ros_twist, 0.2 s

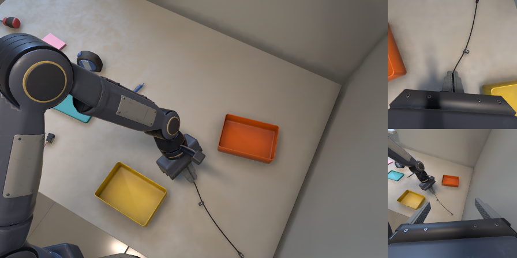R 466 73 350, 36 70 -62, 93 -32 17, 110. L 443 347 15, 26 -37 -89, -83 -56 0, 3. Camera 379 118 852, 11 40 -91, 98 -21 3

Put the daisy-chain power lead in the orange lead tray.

right_twist: {linear: {x: 0.002, y: 0.001, z: -0.001}, angular: {x: 0.00, y: 0.00, z: 0.00}}
right_gripper: {position: 0.110}
left_twist: {linear: {x: 0.002, y: -0.002, z: 0.124}, angular: {x: -0.01, y: 0.01, z: 0.00}}
left_gripper: {position: 0.006}
